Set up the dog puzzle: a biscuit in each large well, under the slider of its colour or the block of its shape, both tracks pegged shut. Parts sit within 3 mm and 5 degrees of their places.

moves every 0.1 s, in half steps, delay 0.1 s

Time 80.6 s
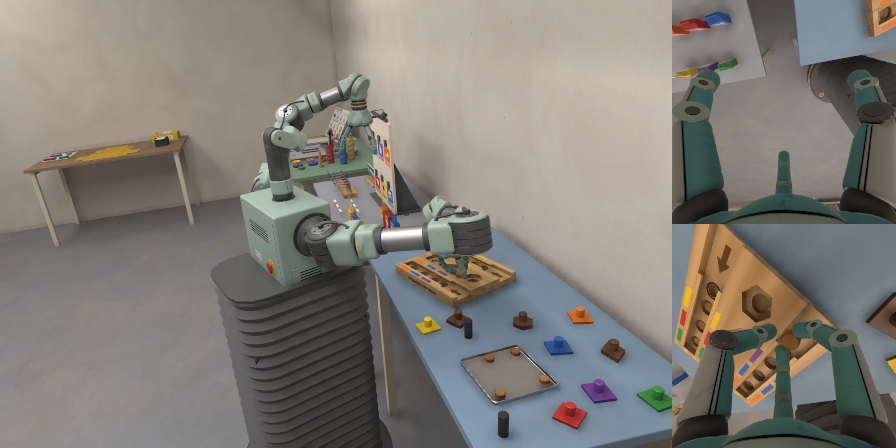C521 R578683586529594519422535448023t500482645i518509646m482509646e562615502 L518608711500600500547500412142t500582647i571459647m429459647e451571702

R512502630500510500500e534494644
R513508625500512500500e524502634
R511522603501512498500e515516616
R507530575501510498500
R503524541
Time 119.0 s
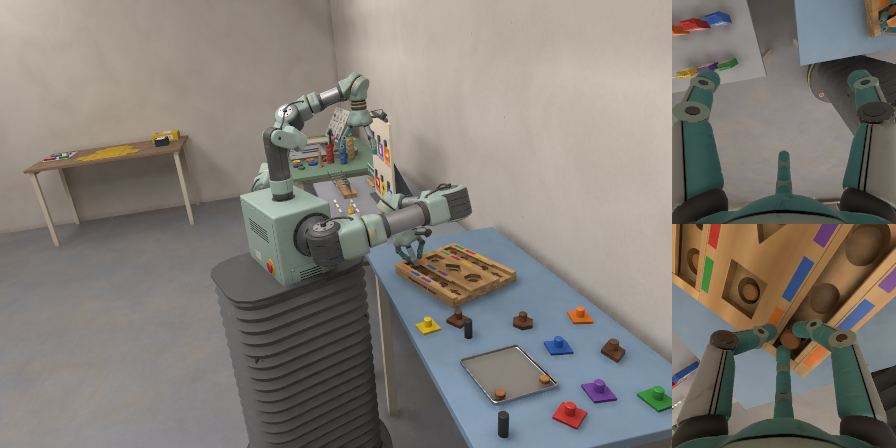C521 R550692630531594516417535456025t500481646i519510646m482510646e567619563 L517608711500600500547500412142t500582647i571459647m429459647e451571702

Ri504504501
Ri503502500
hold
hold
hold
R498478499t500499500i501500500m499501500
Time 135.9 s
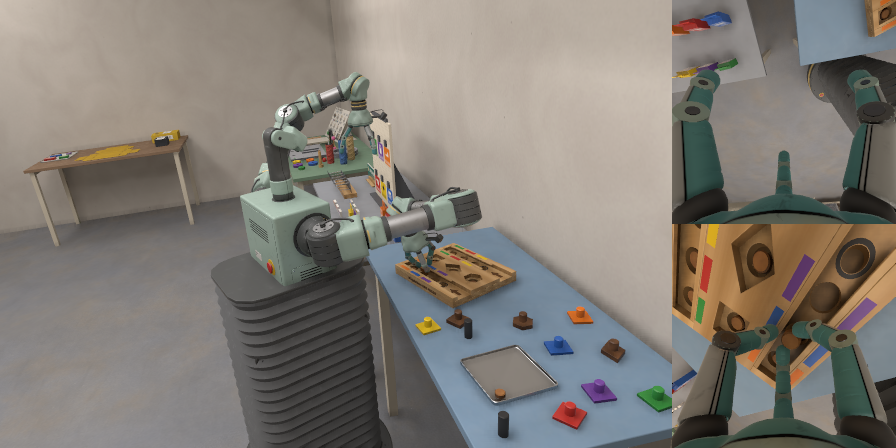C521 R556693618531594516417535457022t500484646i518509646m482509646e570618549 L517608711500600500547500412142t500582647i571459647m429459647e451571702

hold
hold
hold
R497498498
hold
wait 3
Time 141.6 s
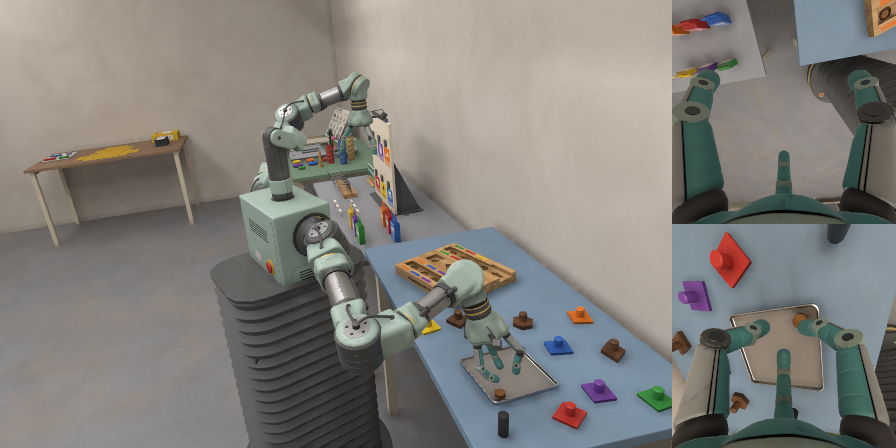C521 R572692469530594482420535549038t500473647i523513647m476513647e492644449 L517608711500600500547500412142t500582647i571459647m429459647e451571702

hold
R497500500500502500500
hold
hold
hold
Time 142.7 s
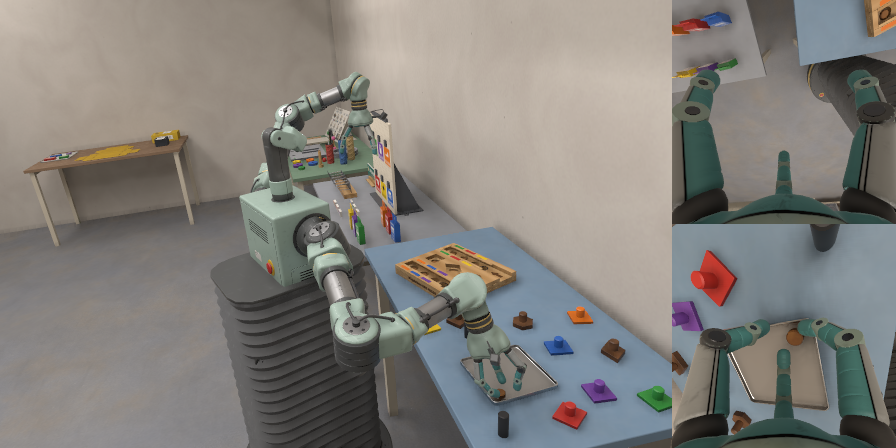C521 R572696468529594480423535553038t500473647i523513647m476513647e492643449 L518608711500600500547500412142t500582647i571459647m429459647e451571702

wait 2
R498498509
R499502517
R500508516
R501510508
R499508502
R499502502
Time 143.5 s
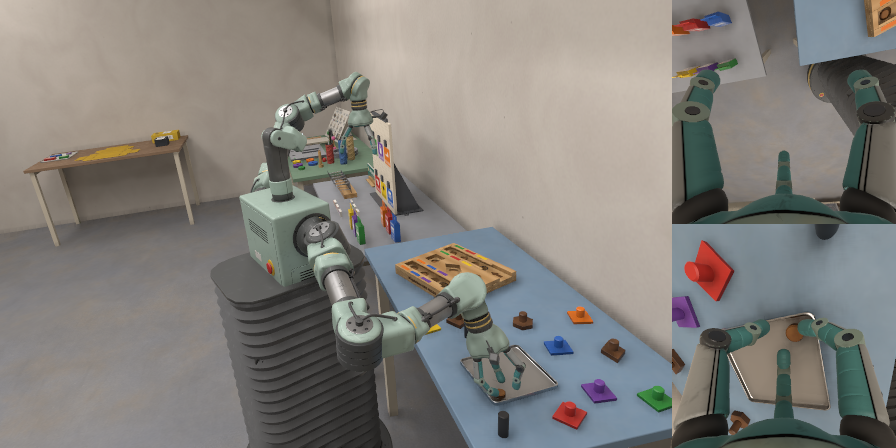C521 R573698471529594480423535553038t500473647i523513647m476513647e493643450 L518608711500600500547500412142t500582647i571459647m429459647e451571702

R503498505
R508496509
R512498514
R513498516
R513498516
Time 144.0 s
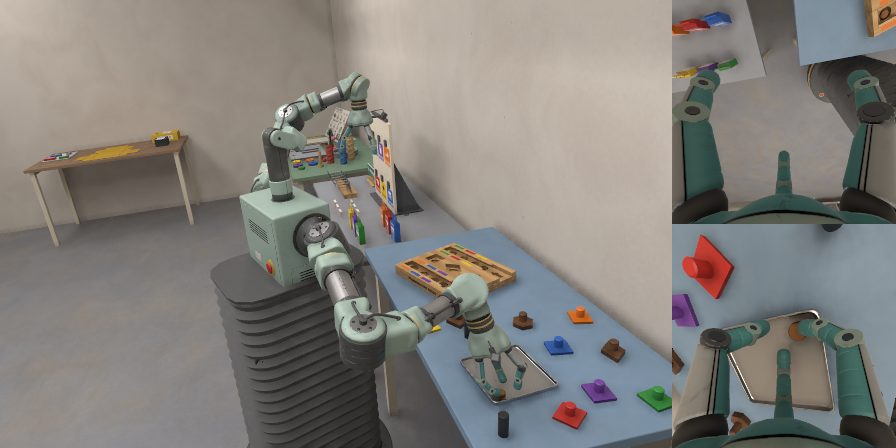C521 R574698472529594480423535553038t500473647i523513647m476513647e495643450 L517608711500600500547500412142t500582647i571459647m429459647e451571702

R513496513
R508488509
R500482503
R491482488
R485486478
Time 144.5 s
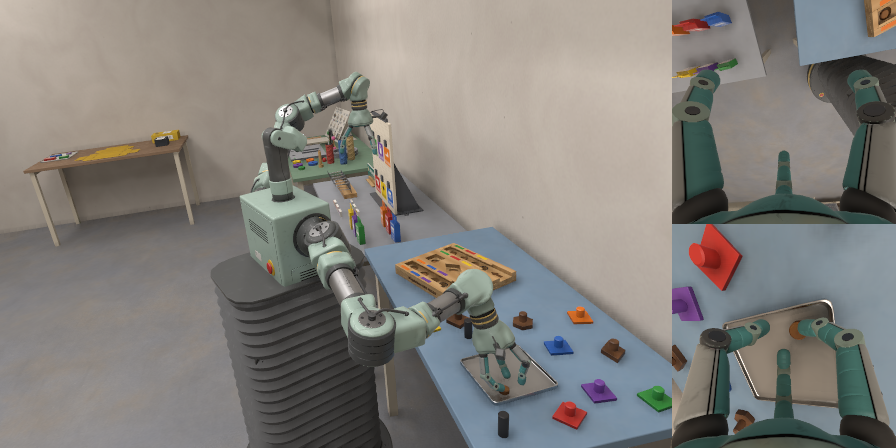C521 R577697474529594480423535553038t500473647i523513647m476513647e498641450 L518608711500600500547500412142t500582647i571459647m429459647e451571702

R486490479
hold
R497496498
hold
hold
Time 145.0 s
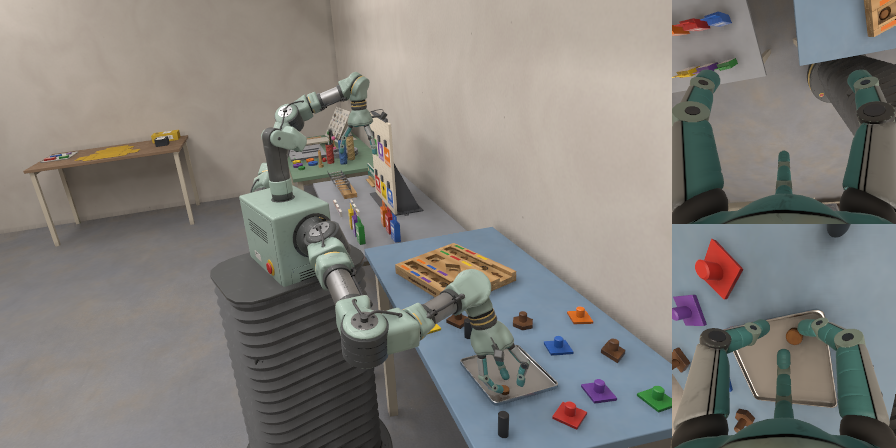C521 R575696471529594480423535553038t500473647i523513647m476513647e496641450 L517608711500600500547500412142t500582647i571459647m429459647e451571702

R499502504
R502508507e510508503
R504516508
R501520506
R499518502
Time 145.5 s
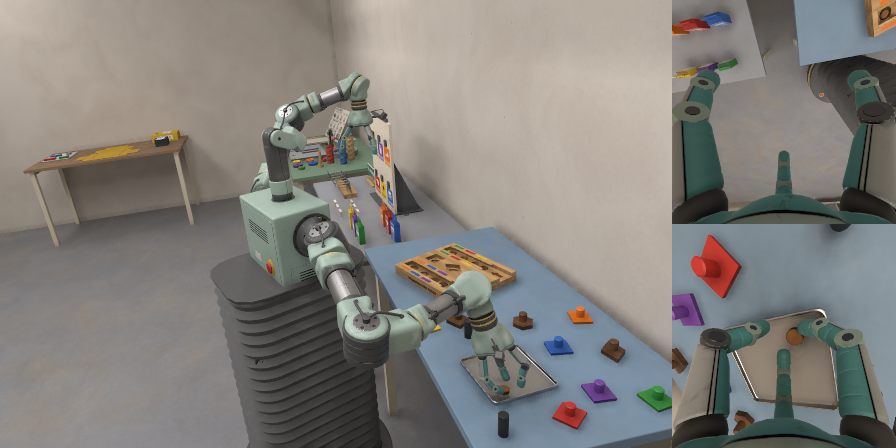C521 R576697472529594480423535553038t500473647i523513647m476513647e497643450 L517608711500600500547500412142t500582647i571459647m429459647e451571702

R497514500
hold
hold
Rm500501500
hold
Ri501501500
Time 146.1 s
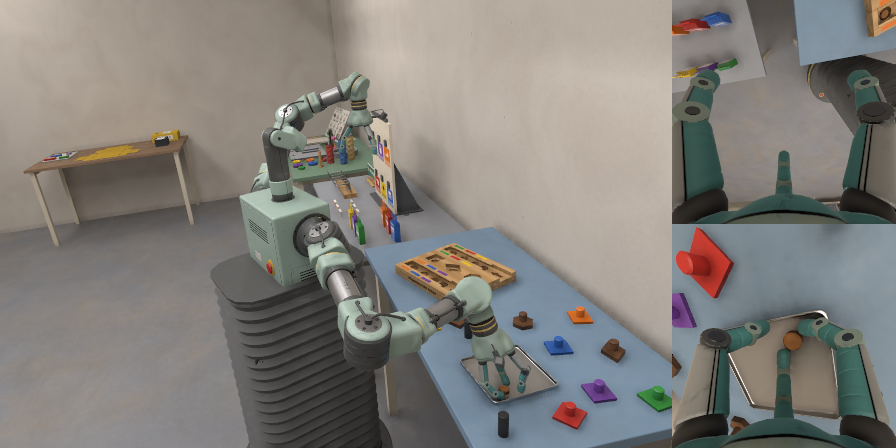C521 R576701472529594480423535553038t500473647i523513647m476513646e497643450 L518608711500600500547500412142t500582647i571459647m429459647e451571702

Rt500505500i496498500m503498500
Rt500509500i493496500m507496500
R497496500500498500500t500504499i495497499m505498499
Rt500504498i495497498m505497498
Rt500503498i495497498m505497498
hold
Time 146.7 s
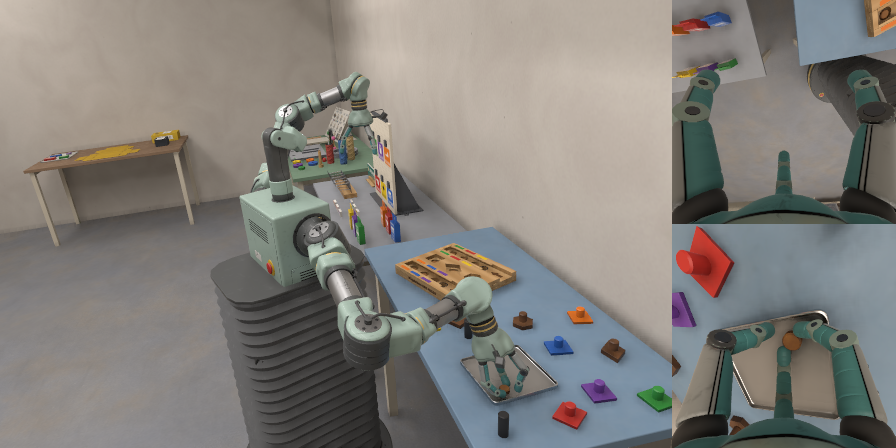C521 R576701472529594480422535552025t500480646i518510646m481510646e497643450 L518608711500600500547500412142t500582647i571459647m429459647e451571702

Rt500502500
Ri496499499
hold
hold
hold
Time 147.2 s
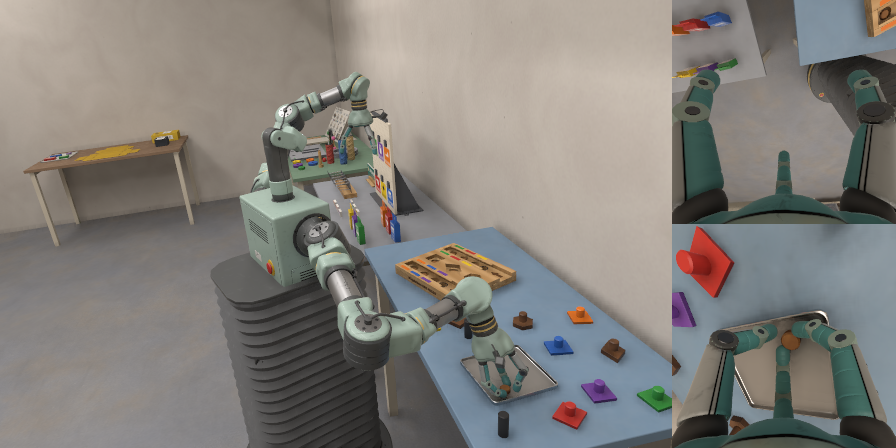C521 R576701472529594480422535552022t500483645i518508646m482509646e497643450 L518608711500600500547500412142t500582647i571459647m429459647e451571702

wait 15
R499476502
R498452503500498500500
R496428518500490500500
R497418536500482500500
R497426569498476499500
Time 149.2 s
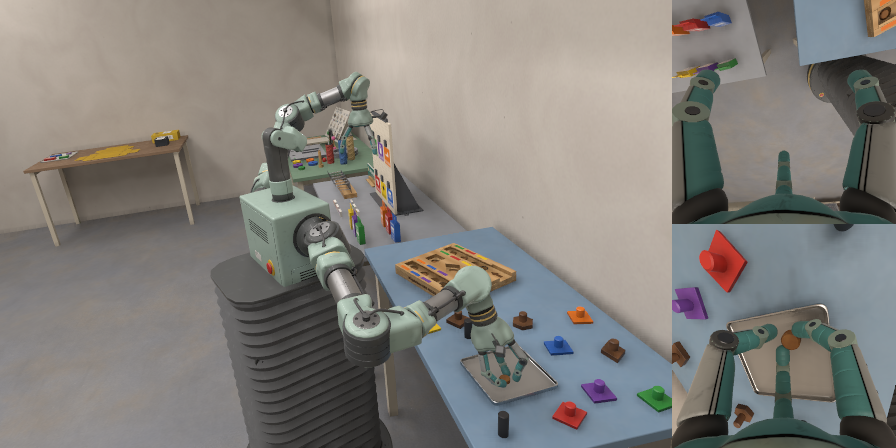C521 R576690475530594482420535548022t500483645i518508646m482509646e497640450 L518608711500600500547500412142t500582647i571459647m429459647e451571702

R496444596500474500500
R494466615500474500500
R494482620500474500500
R492492623500474500500
R490496622500474500500
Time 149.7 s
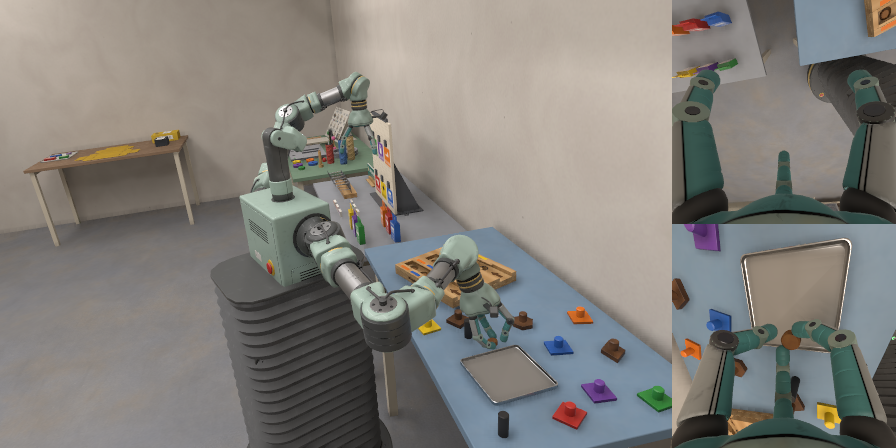C521 R576683497533593487412536532022t500483645i518508646m482509646e507635452 L518608711500600500547500412142t500582647i571459647m429459647e451571702

R489496624500474500500
R489498624502474501500
R489498624502474501500
R487498623502474501500
R487496623501474498500e599464575
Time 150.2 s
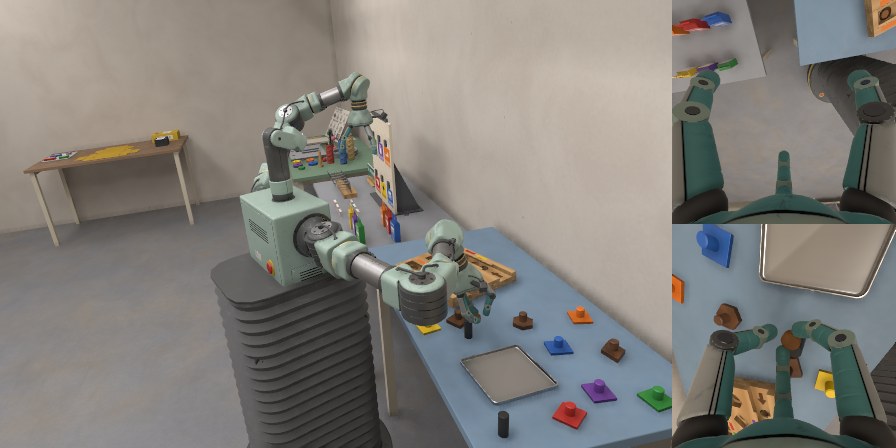C521 R573683528535594495407535512022t500483645i518508646m482509646e532628464 L518608711500600500547500412142t500582647i571459647m429459647e451571702

R486496624501474498500e598460582
R485496623500474500500
R483498622500474500500
R483496622502474501500
R483496622502474501500
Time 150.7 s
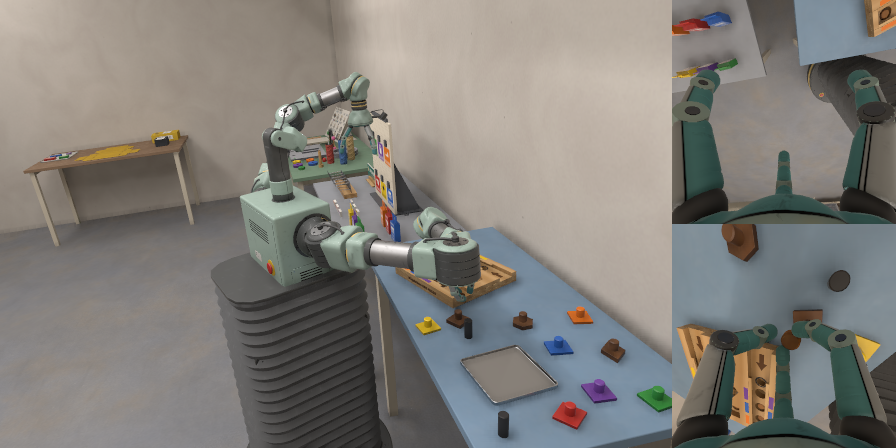C521 R571683553535593501407535495022t500483645i518508646m482509646e549621480 L518608711500600500547500412142t500582647i571459647m429459647e451571702

R482498623502474501500
R480498622500474500500
R480498622501474498500e551488619
R479498621501474498500e541490622
R479504621503474500500e533498620
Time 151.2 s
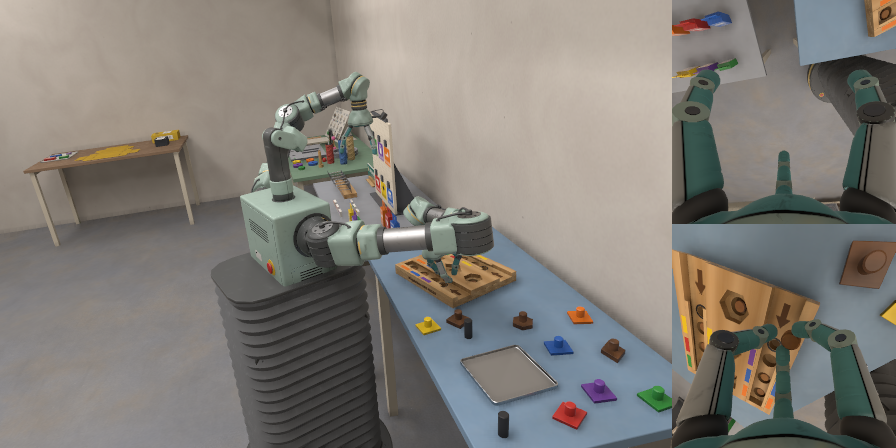C521 R567683585534594509410535474022t500483645i518508646m482509646e566617513 L517608711500600500547500412142t500582647i571459647m429459647e451571702

R478510615502474501500e525506614
R481522595502472501500
R487530568500474500500
R491524537
R494510513501492498500
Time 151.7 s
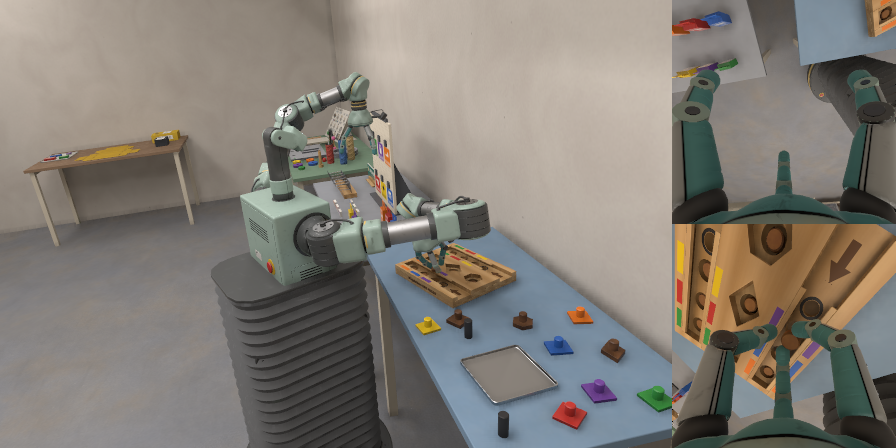C521 R563688605531594515417535457022t500483645i518508646m482509646e570619532 L517608711500600500547500412142t500582647i571459647m429459647e451571702

hold
hold
R500498497
hold
hold
R500498497
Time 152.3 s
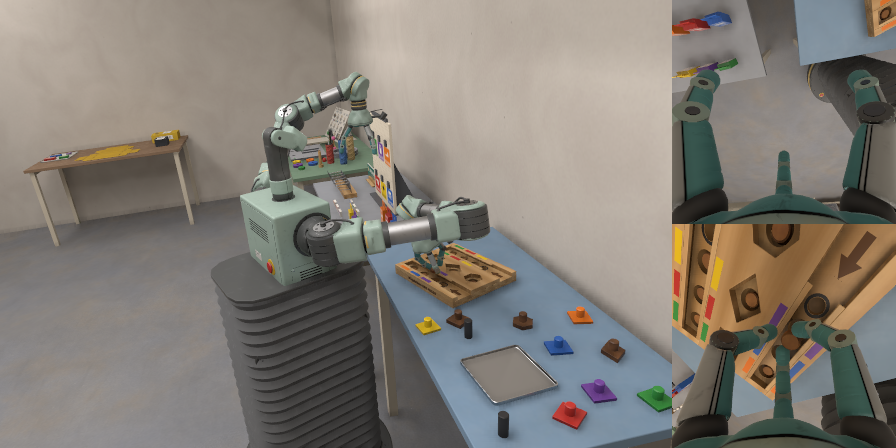C521 R563688605531594516417535456022t500483645i518508646m482509646e570620532 L517608711500600500547500412142t500582647i571459647m429459647e451571702

R499498494
hold
hold
R498498499
hold
hold
hold
R498498499
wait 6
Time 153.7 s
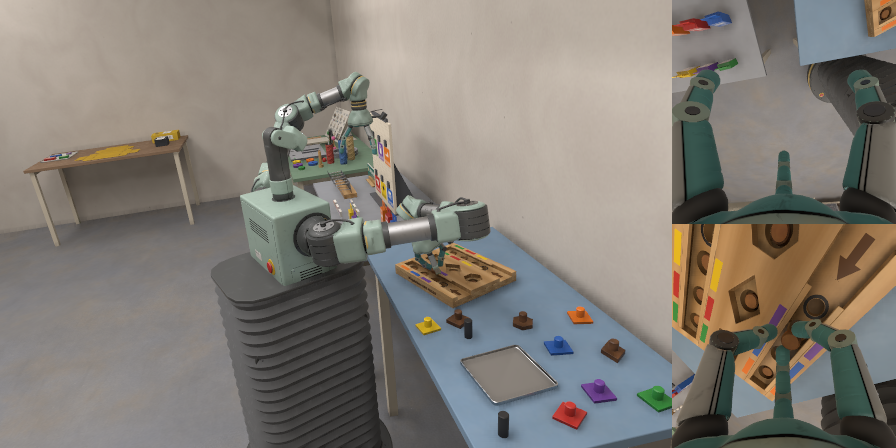C521 R563689605531594516417535456022t500483645i518508646m482509646e570620531 L517608711500600500547500412142t500582647i571459647m429459647e451571702

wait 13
R498512499
R501524498
R501528498
R501520498
R498514499
R497512498
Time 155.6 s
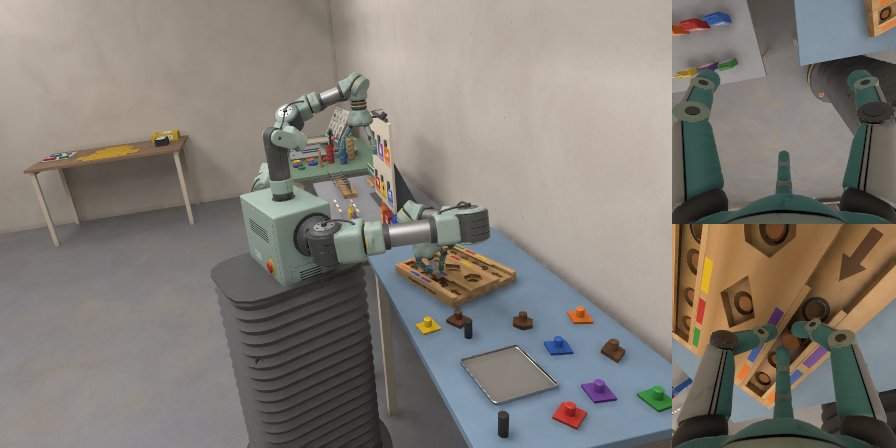C521 R563693605531594516417535456022t500483645i518508646m482509646e570623532 L517608711500600500547500412142t500582647i571459647m429459647e451571702

hold
hold
R498498499
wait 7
Ri496500499
Rt500497501i499501500m501501500
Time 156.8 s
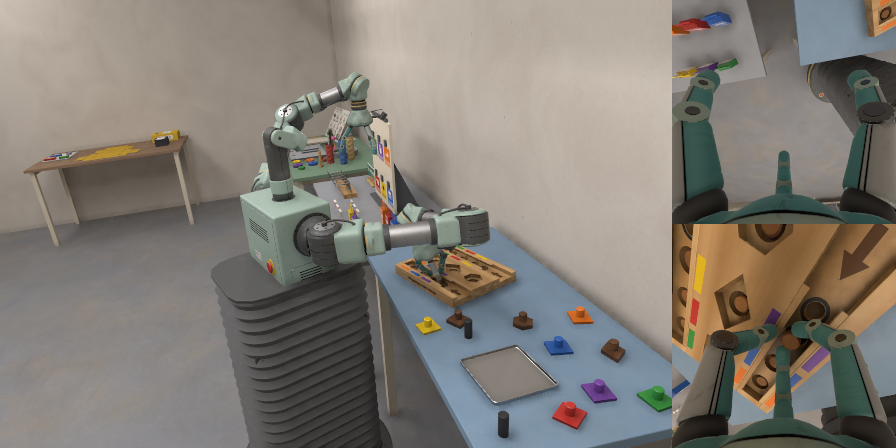C521 R563695605531594516417535456022t500483645i518508646m482509646e570624532 L517608711500600500547500412142t500582647i571459647m429459647e451571702

Rt500493501i503504500m497503500
Rt500491501i505504500m496504501
Ri505504501m496504501
Ri503502500
Ri501501500
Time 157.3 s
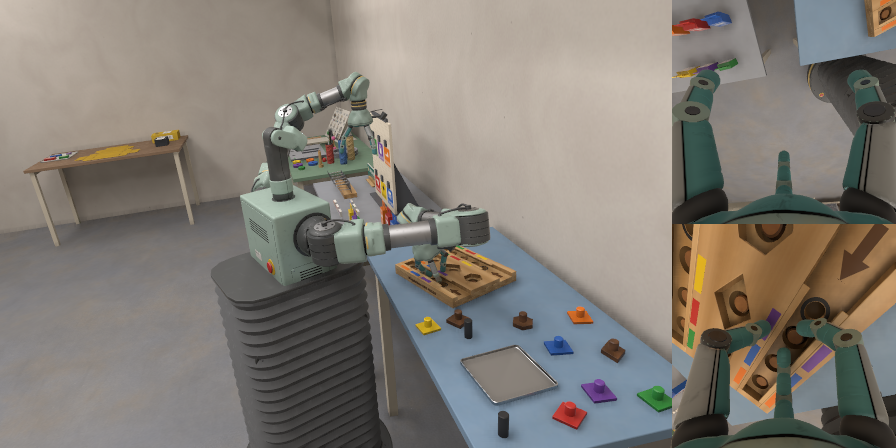C521 R563695605531594516417535456036t500474646i523513647m478513647e570624532 L517608711500600500547500412142t500582647i571459647m429459647e451571702

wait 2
R498478499t500496500i503502500m496502500
R498460493499500502500
R502456466498494506500i503502500
R505468433493486512500
R510482403490482515500
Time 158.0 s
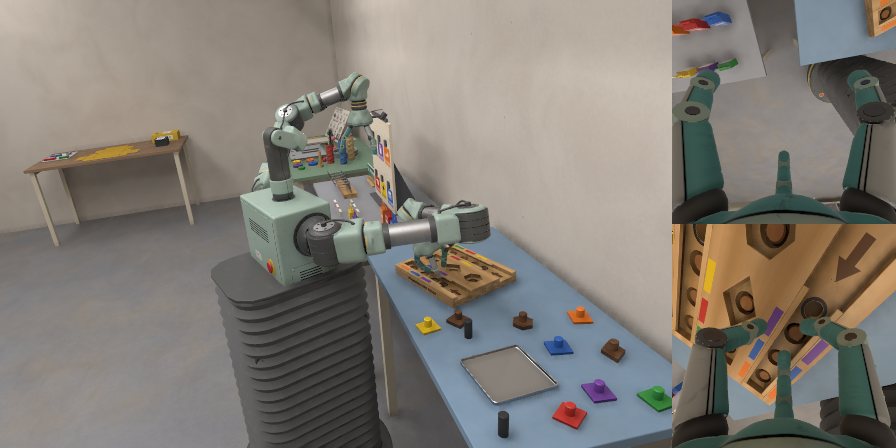C521 R563689602529594516417533454045t500469646i526515646m474515647e569620525 L517608711500600500547500412142t500582647i571459647m429459647e451571702

R510490391490480515500
R509496385490480515500
R509496385489480517500
R509498385488480516500e453496394
R511498386488480516500e450494405
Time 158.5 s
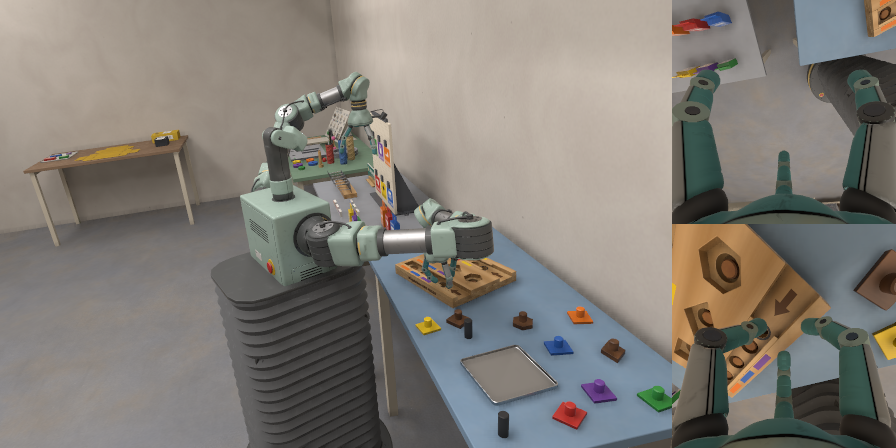C521 R566688577515598512423519440045t500469646i526515646m473515647e561619498 L517608711500600500547500412142t500582647i571459647m429459647e451571702

R509500385487480513500
R508500389487482513500
R506506405486480514500
R505510425486482514500
R502508456489486507500
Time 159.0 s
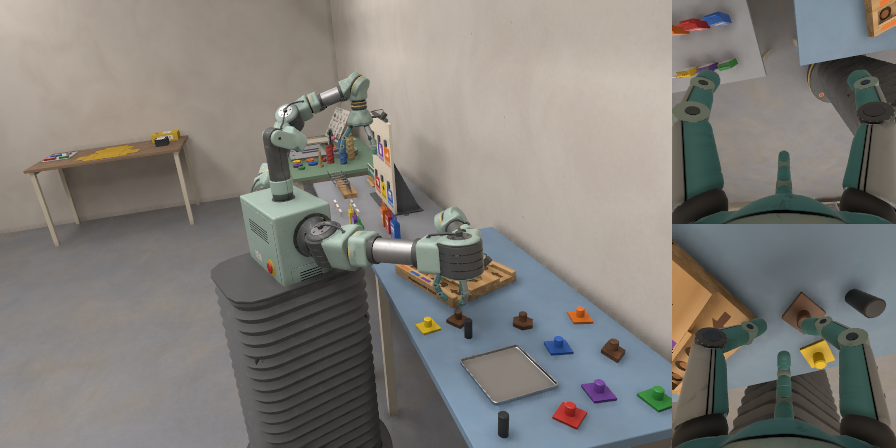C521 R568689552502600503432504427045t500469646i526515646m473515647e550620482 L517608711500600500547500412142t500582647i571459647m429459647e451571702

R500502480495494503500
hold
hold
hold
hold
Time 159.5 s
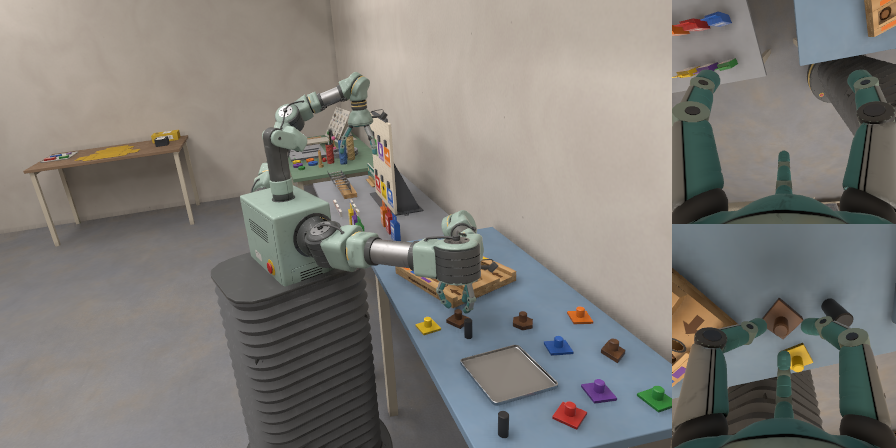C521 R568690548499600500435500424045t500469646i526515646m473515647e549620481 L517608711500600500547500412142t500582647i571459647m429459647e451571702

hold
hold
R498496503
hold
hold
R497498500
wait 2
R495504503
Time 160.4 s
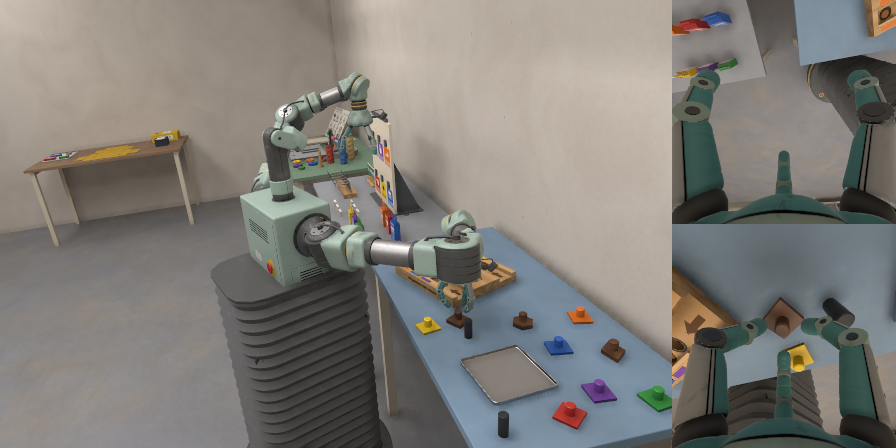C521 R568690549499600500435500424045t500469646i526515646m473515647e550620481 L517608711500600500547500412142t500582647i571459647m429459647e451571702

R492510507
R492524507
R495532503
R496532499
R498524499
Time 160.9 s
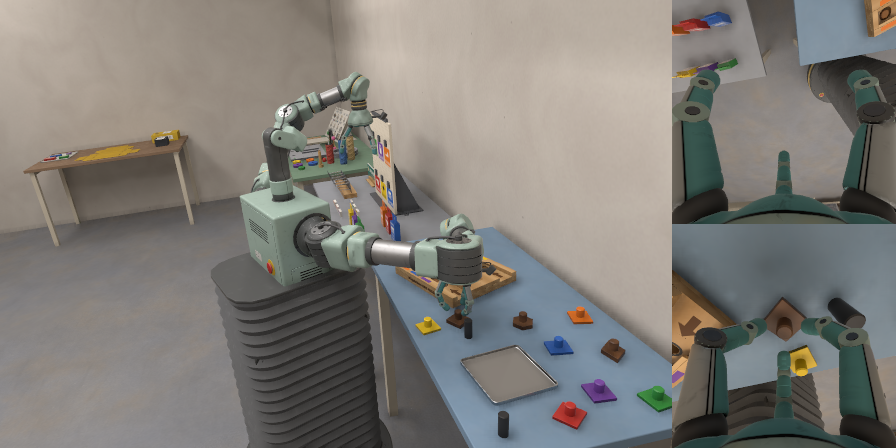C521 R567695550499600500435500424045t500469646i526515646m473515647e551622482 L517608711500600500547500412142t500582647i571459647m429459647e451571702

hold
R497504500
hold
hold
hold
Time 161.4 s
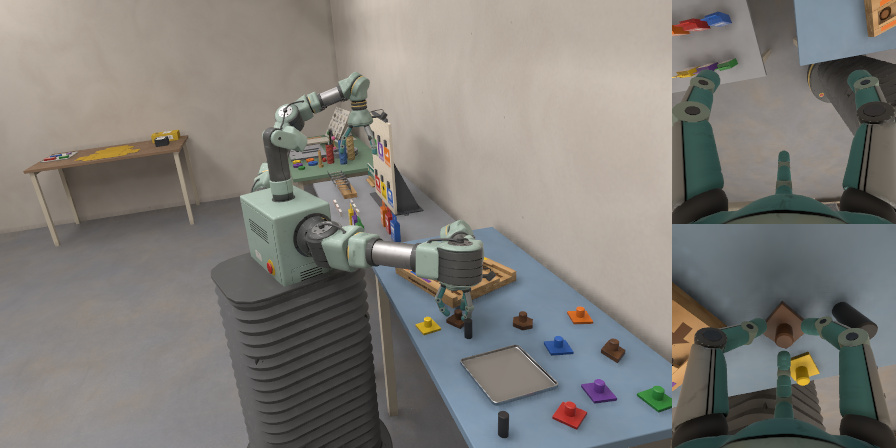C521 R567697550499600500435500424045t500469646i526515646m473515647e551623482 L517608711500600500547500412142t500582647i571459647m429459647e451571702

Rt500504500i497498500m504498500
Ri496498500m505497500
Rt500505500i496498500m505497500
Rt500505500i496498500m505497499
Rt500504500i496498500m505497499
Rt500504500i496497500m505497500
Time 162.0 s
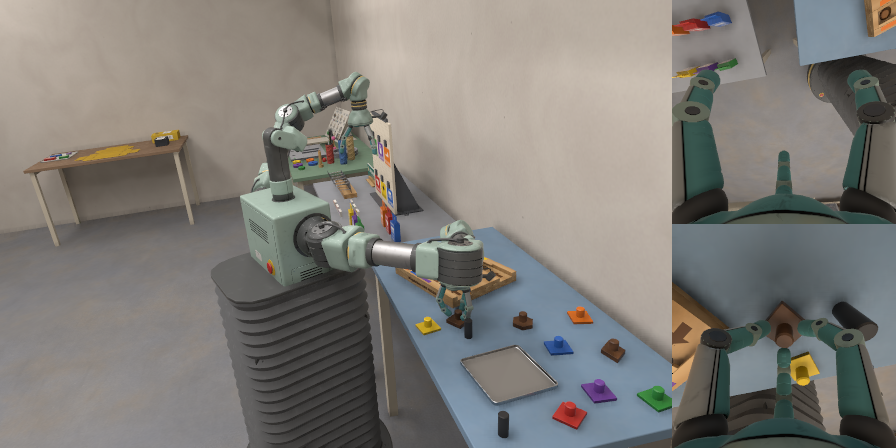C521 R567697550499600500435500424035t500475646i522513646m479512647e551623482 L517608711500600500547500412142t500582647i571459647m429459647e451571702

Rt500504500i496497500m504498500
Rt500504500i496497500m504498500
Rt500504500i496498500m504497500
Rt500504500i496498500m504498500
Rt500504500i495498500m504498500
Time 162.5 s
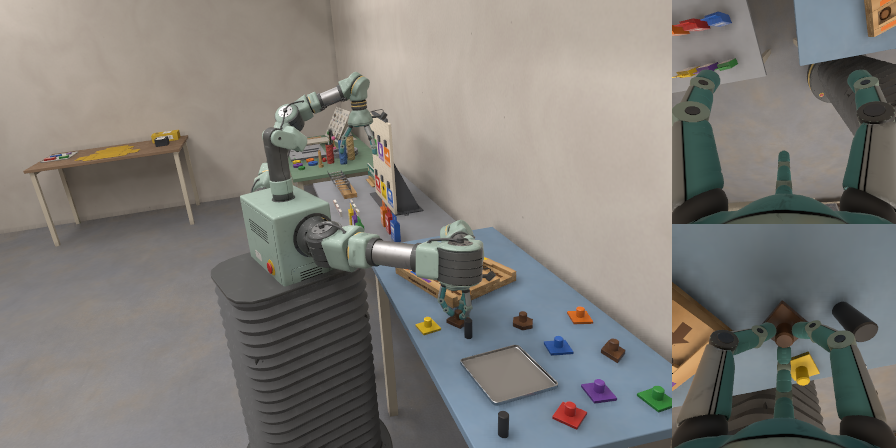C521 R567697550499600500435500424021t500481646i517509647m485509647e551623482 L517608711500600500547500412142t500582647i571459647m429459647e451571702

Rt500502499i497498498m503498498
Rt500506497i491495495m509495495
Rt500510495i486492492m514492492
Rt500511494i485492491m515492491
Ri485492492
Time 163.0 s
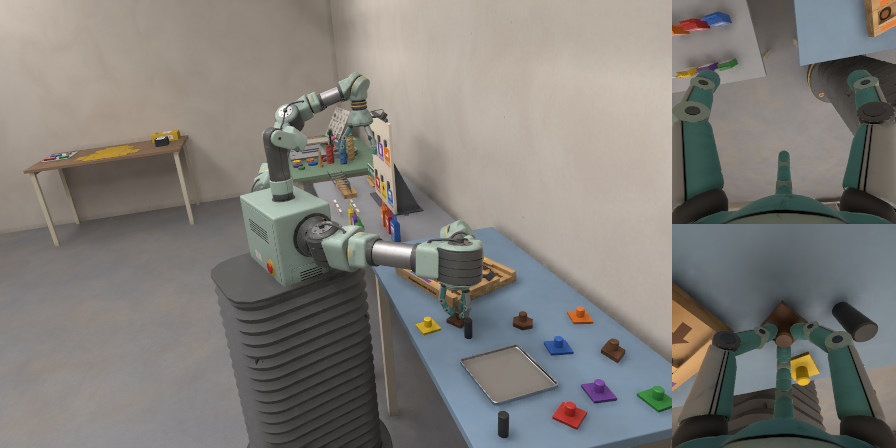C521 R567697549499600500435500424017t500483646i515508646m486507646e551623482 L518608711500600500547500412142t500582647i571459647m429459647e451571702

hold
Rm514492492
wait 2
R498480499
R498460503
R499436524501502498500
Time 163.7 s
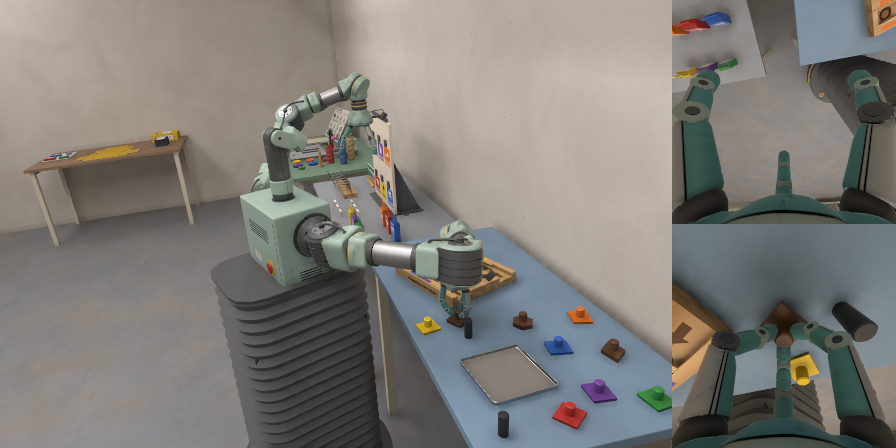C521 R567696549499600500434500424016t500483646i515508646m487507646e551622482 L518608711500600500547500412142t500582647i571459647m429459647e451571702

R499426550504504498500
R499436586504506498500e544460570
R499456611506508499500e555466595
R500476630506508499500e560474614
R500490635506508499500
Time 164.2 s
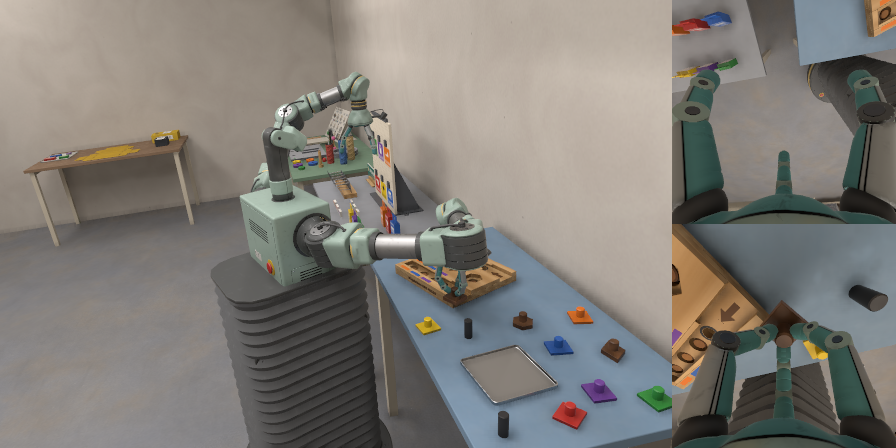C521 R567684563500600502432502427016t500483646i515508646m487507646e557616492 L517608711500600500547500412142t500582647i571459647m429459647e451571702

R499496634507508498500
R497496633507508498500
R498496631508508499500
R499498634508508499500
R500498632507508498500
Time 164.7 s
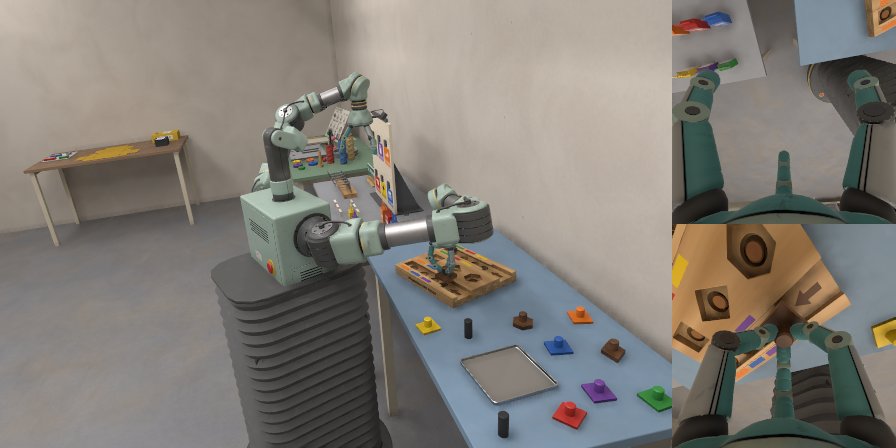C521 R568683597502600508427506432016t500483646i515508646m487507646e569615525 L517608711500600500547500412142t500582647i571459647m429459647e451571702

R500498632507508498500
R500500632507508498500
R498502628507508498500
R499508611507508498500
R499512586507508498500
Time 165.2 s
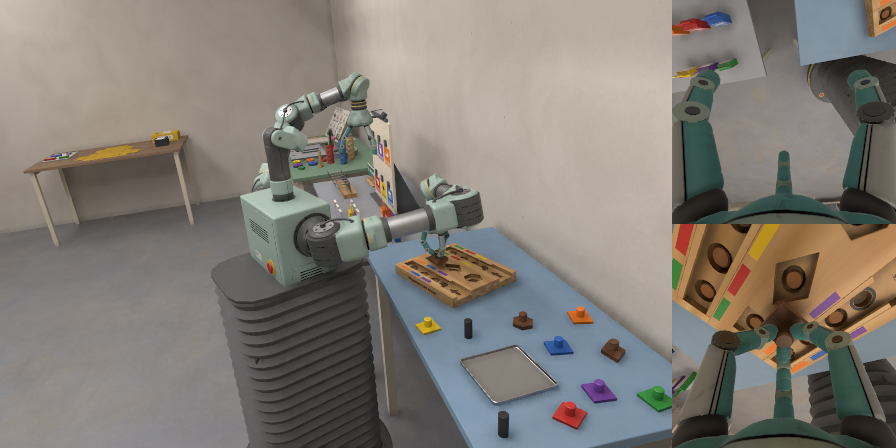C521 R568683627503599512423510437016t500483646i515508646m487507646e569617553 L517608711500600500547500412142t500582647i571459647m429459647e451571702

R500510548
hold
hold
R500498497
hold
